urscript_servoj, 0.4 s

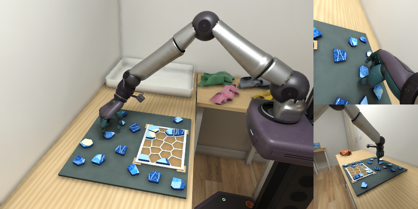R joints 15 64 14 69 39 34 -91, 692 34 57, 1 2 -100, 64 77 2, 35, tips 15 12 124, 15 82 125, 6 43 74, -10 40 66, -22 39 59. Torso joints 722. Base. Camera 401 736 659, 12 -84 -53, -98 -18 5
servoj([0.2571, 1.1119, 0.2421, 1.2090, 0.6783, 0.5972, -1.5883])
rq_move(161)
set_thumb([0.015, 0.012, 0.124])
set_index([0.015, 0.082, 0.125])
set_middle([0.006, 0.043, 0.074])
set_ring([-0.010, 0.040, 0.066])
set_little([-0.022, 0.039, 0.059])
set_torso([0.722])
set_base([0.000, 0.000, 0.0000])

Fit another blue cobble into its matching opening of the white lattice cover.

servoj([0.2499, 1.1456, 0.2331, 1.1658, 0.6808, 0.5802, -1.5668])
rq_move(160)
set_index([0.015, 0.081, 0.125])
set_ring([-0.010, 0.040, 0.065])
set_little([-0.021, 0.039, 0.059])
